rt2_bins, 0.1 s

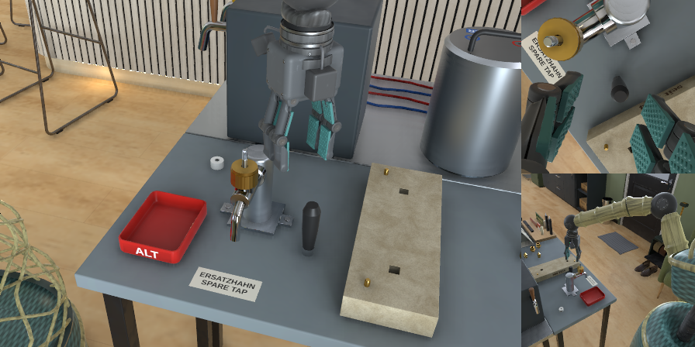R 795 -56 196, 1 0 -100, 78 62 1, 56. Camera 858 -672 595, -15 80 -59, 98 20 3

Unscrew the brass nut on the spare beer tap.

0 117 128 136 128 128 90 128
